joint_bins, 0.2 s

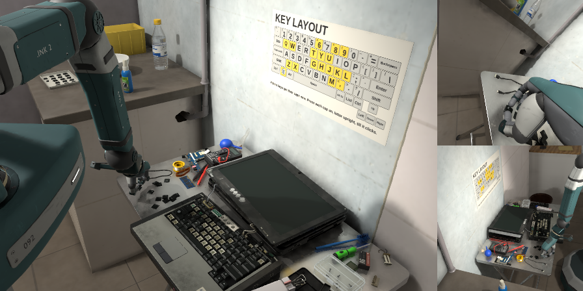R joints -84 80 91 -29 9, 96 556 14, -9 4 -99, 23 97 2, 5, tips 18 31 107, 18 60 108, 7 43 69. Torso joints 753. Base. Camera 387 -313 695, -4 86 -51, 100 5 0

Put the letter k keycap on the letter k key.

128 124 132 128 128 7 128 128 128 128 128 128 128 128 128 128 128 128 128
